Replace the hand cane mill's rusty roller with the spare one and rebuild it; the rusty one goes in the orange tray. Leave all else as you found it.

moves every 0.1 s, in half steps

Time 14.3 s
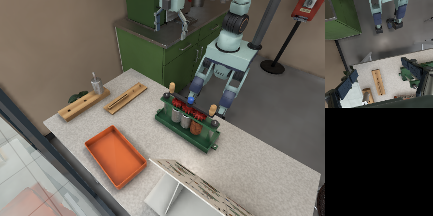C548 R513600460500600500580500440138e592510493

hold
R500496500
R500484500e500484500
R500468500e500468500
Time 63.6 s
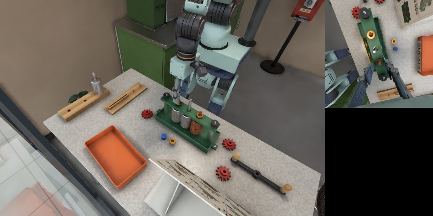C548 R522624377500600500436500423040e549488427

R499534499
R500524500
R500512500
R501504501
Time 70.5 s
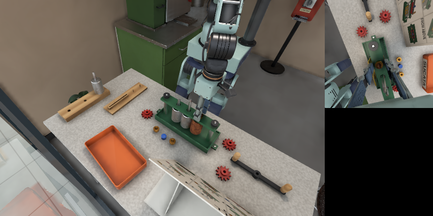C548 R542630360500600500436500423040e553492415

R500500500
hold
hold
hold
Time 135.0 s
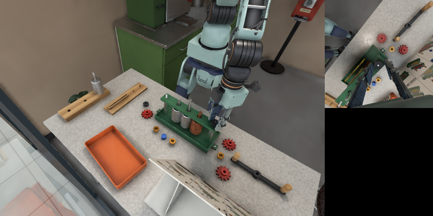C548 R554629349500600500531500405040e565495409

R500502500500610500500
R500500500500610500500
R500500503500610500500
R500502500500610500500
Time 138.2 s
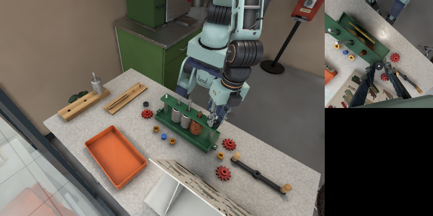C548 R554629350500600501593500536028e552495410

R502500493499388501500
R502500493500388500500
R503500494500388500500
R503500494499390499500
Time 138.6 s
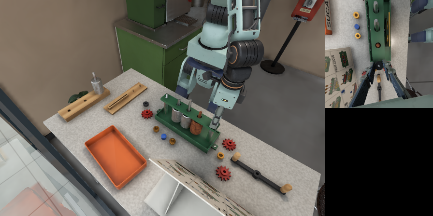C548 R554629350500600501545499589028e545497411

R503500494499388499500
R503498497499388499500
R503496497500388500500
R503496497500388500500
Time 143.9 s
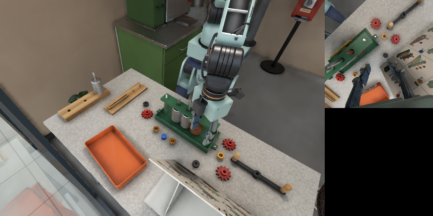C548 R537623336500600500540500409060e558499403

R487432587501570499500
R484444595501576499500
R482464602501584499500
R485484603503592500500
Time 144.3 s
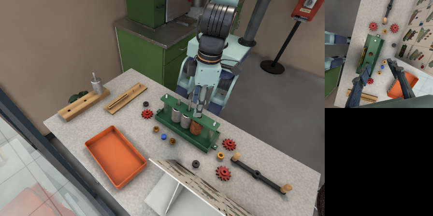C548 R533611356500600499484499401060e562488422

R487508579503588500500
R492524548503572500500
R496520520503542500500
hold
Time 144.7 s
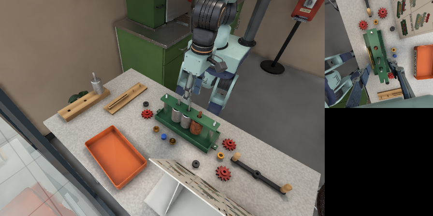C548 R532613368500600500438500421060e563486427

hold
hold
R501524501500500500500
R503548503
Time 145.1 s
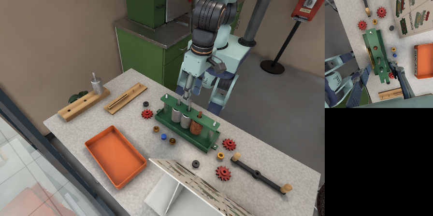C548 R532615368500600500436500423060e563486426

R501562501
R500562500
R500560500
R500552500
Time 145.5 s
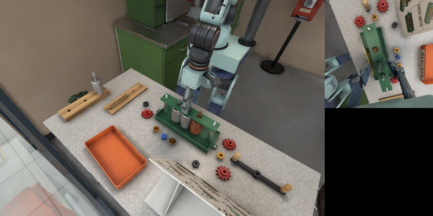C548 R532629369500600501436501423060e561491416

R500534500
R500516500
R500504500
hold
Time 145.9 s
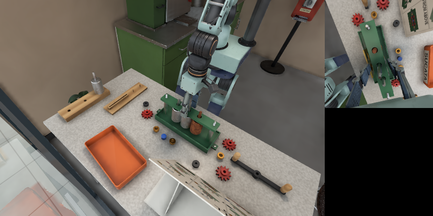C548 R532634369500600500436500423060e560493412

hold
R500500500500500500460
R500500500500500500460
R500500500500500500460
R500500500500500500460
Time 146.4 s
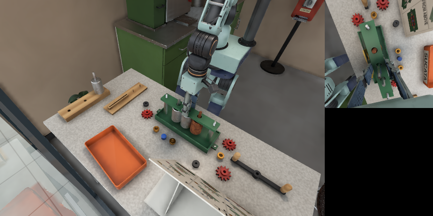C548 R532634369500600500436500423044e560493412

R500500500500500500460
R500500500500500500490
R500500500500500500490
R500500500500500500490
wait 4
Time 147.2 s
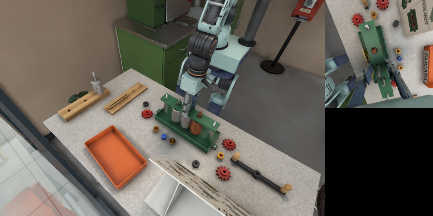C548 R532634369500600500436500423044e560493412

R500480500
R501458501
R500434500
R500418500
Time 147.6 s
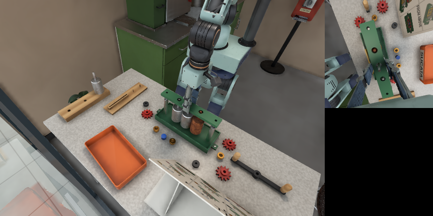C548 R532624369500600500436500423044e562490418

R500416500
R499422499
R487436498500504500500
R472452496500508500500
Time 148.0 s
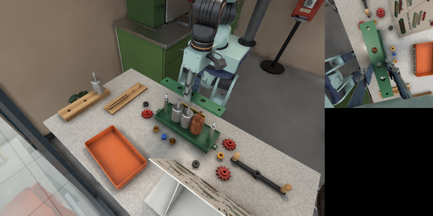C548 R530609368500600501435500424044e563485429

R445486493500510500500
R423516489500510500500
R413540487500512500500
R416550487499510501500
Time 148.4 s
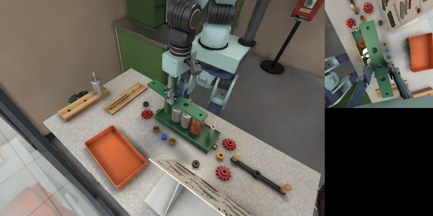C548 R514615366501600501429501430044e558489420

R420558489499508501500
R424562490500508503500
R427566490500508503500
R430568491499508501500
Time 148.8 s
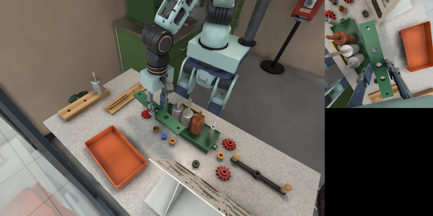C548 R499628364501600501425501434044e548499407

R433572491499508501500
R435576491500508503500
R442578493500508503500
R448580493499508501500
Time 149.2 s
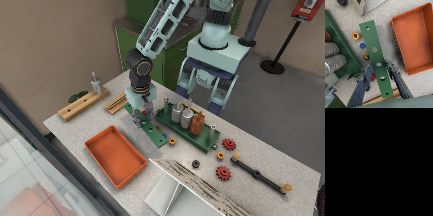C548 R484649362501600500421501439044e535512396

R462578494499508501500
R475570496499506501500
R492548497500504500500
R499526501
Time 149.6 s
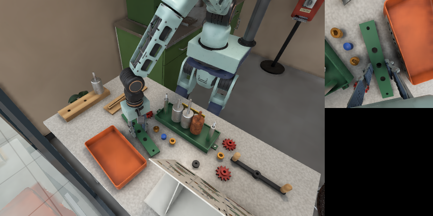C548 R479663361501600500418501442044e527525391

R503508500
hold
hold
R501506501500500503516
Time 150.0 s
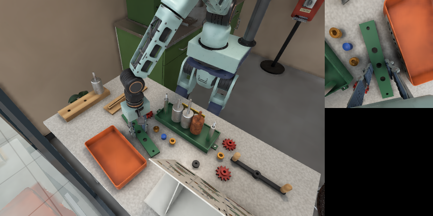C548 R479663361501600500418501442044e526526391

R501504501
R500486500
R501460499500500500478
R511436501500496500500
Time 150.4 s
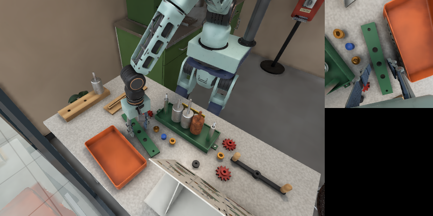C548 R479660361500600500418500442059e528523391

R521418500500494500500
R535410500500494500500
R550408501501492499500
R561412499501492499500
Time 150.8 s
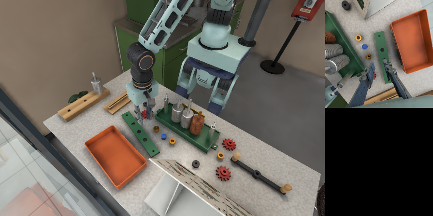C548 R488639361500600500422500437032e538509398

R567416499501494499500
R572422500501494499500
R575426500501492499500
R581430497501492499500
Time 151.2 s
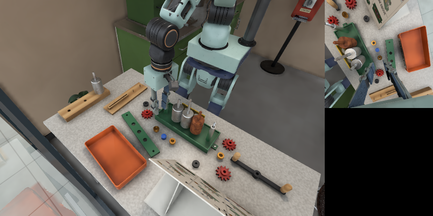C548 R504621361500600500425500433032e551497408

R585434499501492499500
R589440498500492500500
R594448499501492499500
R598464498501492499500
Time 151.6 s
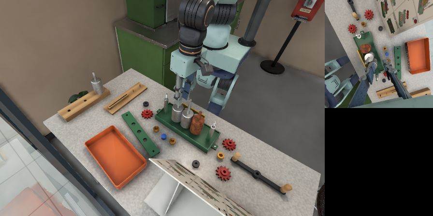C548 R524609361499600500430499429032e562489420

R598484498501490499500
R587518497500490497500
R568550498500490497500
R540562499501492499500
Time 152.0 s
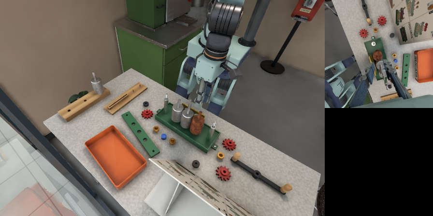C548 R541615360500600500435500424032e567487423

R518556500500494500500
R504532499
R500512500
hold
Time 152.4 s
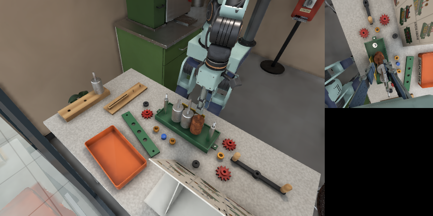C548 R542621360500600500436500423032e567489419

hold
R497524500
R497548500
R499560501
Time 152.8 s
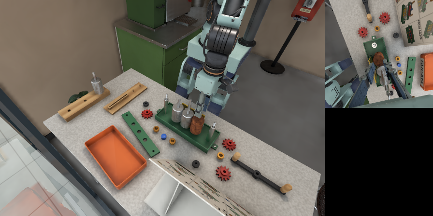C548 R542628360500600500436500423032e567491415

R500556500
R500536500
R500516500
R500504500
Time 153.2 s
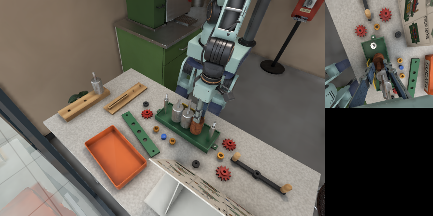C548 R542634360500600500436500423032e566495409

hold
hold
R500500500500500500468
hold
hold
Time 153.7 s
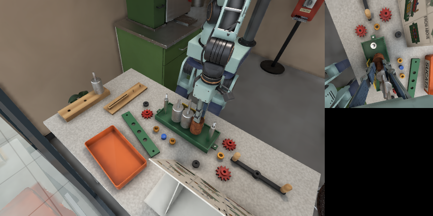C548 R542634360500600500436500423022e566495409

hold
hold
hold
hold
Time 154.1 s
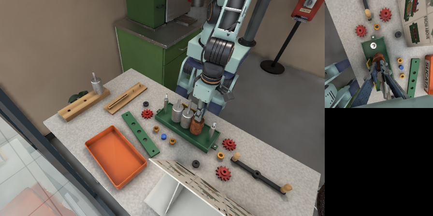C548 R542634360500600500436500423011e566495409

hold
R500474500
R500448500
R499424499
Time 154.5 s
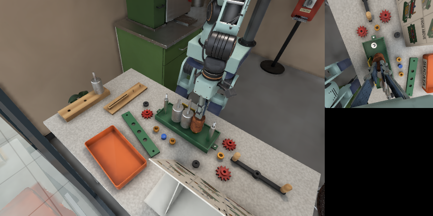C548 R542630360500600500436500423011e566493412

R500410500
R501412499
R497424497
R479448489500502500500
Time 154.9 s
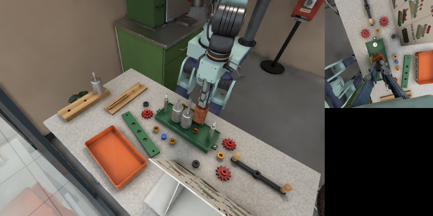C548 R541612360500600500436500423011e567487423

R456466475500504500500
R430484461500506500500
R412492447
R404500444499504501500
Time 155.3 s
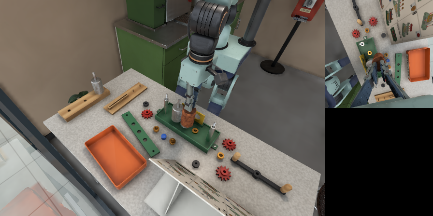C548 R525610351501600501434501425011e563491416

R404502444499504501500
R405504445497504503500
R404506444497504503500
R405508445499504501500
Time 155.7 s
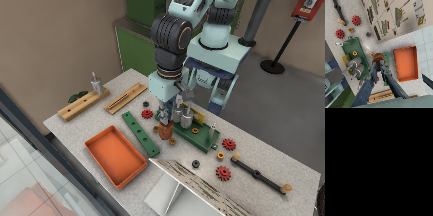C548 R505614338501600501431502427011e553501402

R404510444499504501500
R405512443497504503500
R407512444496504504500
R409514444497504503500
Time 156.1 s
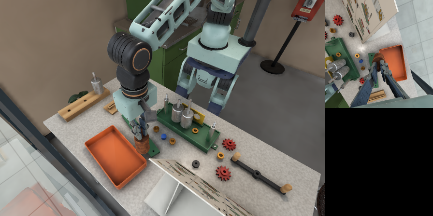C548 R486618328501600501429502429011e540517390

R411518446497504503500
R429524457497504503500
R452520471497504503500
R477506483497504503500
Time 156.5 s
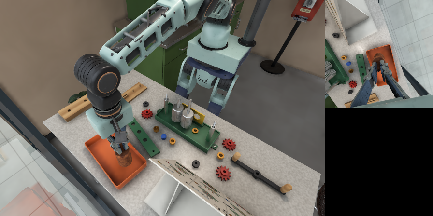C548 R470626319501600501427501432011e527537384

hold
hold
hold
hold
hold
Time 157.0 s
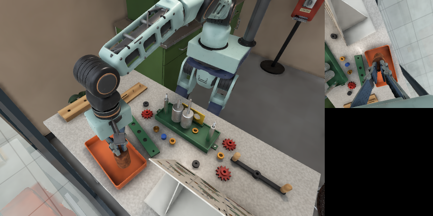C548 R470626318500600500426500432011e526538384

R501488501
hold
hold
hold
R500508503
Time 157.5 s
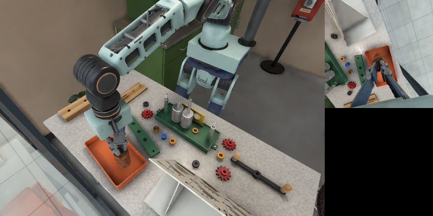C548 R470625318500600500426500432011e526538384

R500526506
R502538509500498500500
R503532506
R503522506
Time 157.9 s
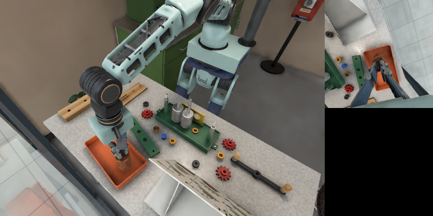C548 R470634319500600500427500432011e526540383

R498512507
R485504519
R471498534
R464502543
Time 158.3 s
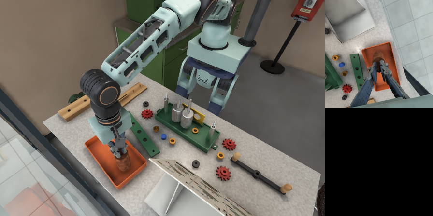C548 R467637323500600500427500432011e524540384

R461508543
R461516543
R462524542
R467528541501500501500
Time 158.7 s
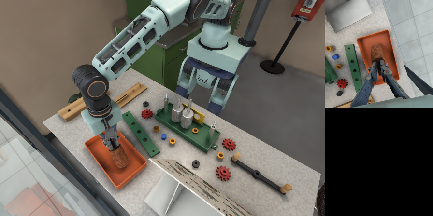C548 R458641332500600499427500432012e519540387

R468528537
R468530537
R470534535
R476540530
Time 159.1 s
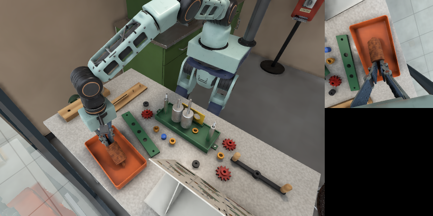C548 R451649339500600499427499432012e515543390

R483536520
R491530514
R495526510
R497516506
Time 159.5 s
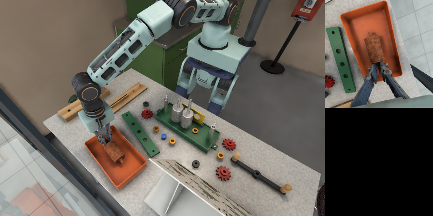C548 R448655342500600499427499432012e512547390

hold
hold
R503498500
R503502500503498500520
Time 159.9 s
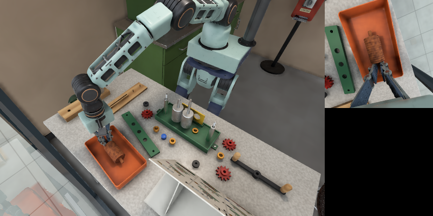C548 R448657343500600499427500432011e511548390

hold
hold
hold
hold
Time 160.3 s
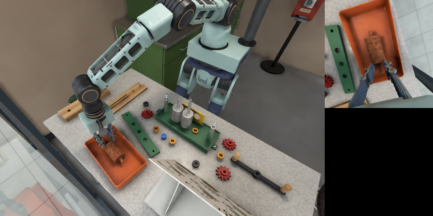C548 R448657343500600500427500431032e511548390

hold
R500496500
R500482500
R500466500
R500456500
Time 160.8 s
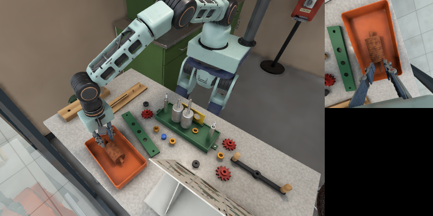C548 R448653343500600500427500431032e512546390

R500454503
R495456518500494500500
R488456538500488500500
R478454563500486500500
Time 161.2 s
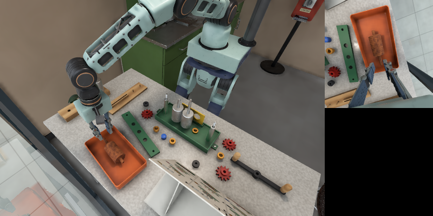C548 R447643346500600500431500428032e513538393

R472454582500486500500
R468458590501488499500
R468462593501488499500
R468468593501490499500
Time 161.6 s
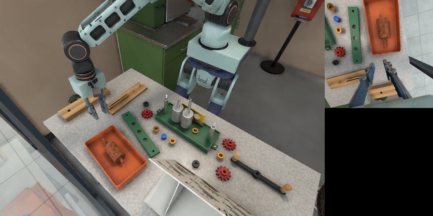C548 R440634365500600500438500422032e511526403

R468468593500490500500
R468470593500490500500
R468472596503490500500
R468474596503490500500
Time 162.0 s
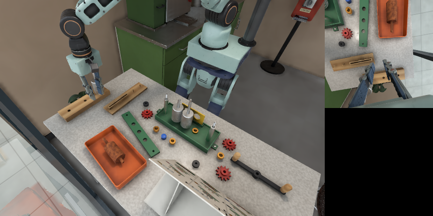C548 R433628386500600500444500417032e508519413

R468474593501488499500
R467476595501488499500
R465478596500488500500
R467484597500488500500
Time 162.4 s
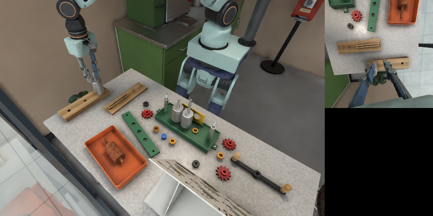C548 R426622407500600500452500412032e504515424

R468488593501486501500
R475498574501486501500
R483508550501486499500
R490508525
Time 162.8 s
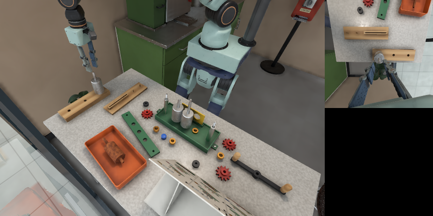C548 R420621423500600500462500408032e500516432

hold
R501500499501500501500
hold
hold
